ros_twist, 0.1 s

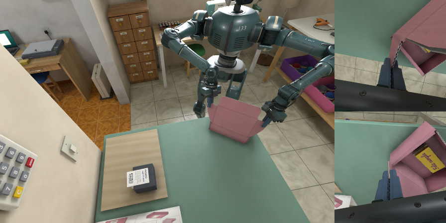R 469 15 978, 29 15 -94, -75 65 -13, 2. L 498 317 976, 23 -11 -97, -84 -52 -14, 2. Base. Camera 1130 107 1727, -54 -33 -78, -43 90 -8

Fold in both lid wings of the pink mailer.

right_twist: {linear: {x: -0.031, y: 0.023, z: -0.015}, angular: {x: 0.11, y: -0.06, z: -0.66}}
right_gripper: {position: 0.000}
left_twist: {linear: {x: -0.029, y: -0.019, z: -0.008}, angular: {x: -0.13, y: -0.12, z: 0.71}}
left_gripper: {position: 0.000}
cmd_vel: {linear: {x: 0.000, y: 0.000}, angular: {z: 0.00}}
